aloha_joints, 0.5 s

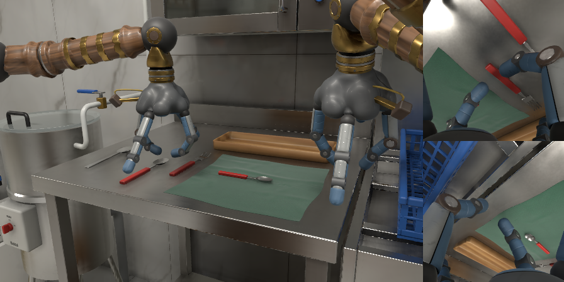R joints 79 51 -91 127 47 -100 -51, 578 -341 98, 26 0 -97, 1 100 0, 30, tips 0 -25 179, 146 0 157, 0 25 179, -146 0 157. L joints 41 59 -93 113 60 -99 -19, 572 82 53, 0 0 -100, -1 100 0, 30, tips 0 25 163, 143 0 160, 0 -25 163, -146 0 157. Torso joints 425. Camera -116 -412 321, 85 45 -27, 46 -89 -3
[0.708, 1.028, -1.618, 1.972, 1.043, -1.733, -0.333, 0.16, 0.000, 0.025, 0.163, 0.143, 0.000, 0.160, 0.000, -0.025, 0.163, -0.146, 0.000, 0.157, 1.381, 0.888, -1.584, 2.219, 0.812, -1.754, -0.889, 0.15, 0.000, -0.025, 0.179, 0.146, 0.000, 0.157, 0.000, 0.025, 0.179, -0.146, 0.000, 0.157, 0.425]

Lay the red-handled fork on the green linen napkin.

[0.605, 1.057, -1.571, 1.757, 1.061, -1.661, -0.447, 0.16, 0.000, 0.026, 0.163, 0.146, 0.000, 0.157, 0.000, -0.026, 0.163, -0.146, 0.000, 0.158, 1.380, 0.889, -1.581, 2.220, 0.814, -1.756, -0.888, 0.15, 0.000, -0.025, 0.178, 0.146, 0.000, 0.158, 0.000, 0.025, 0.178, -0.146, 0.000, 0.158, 0.424]
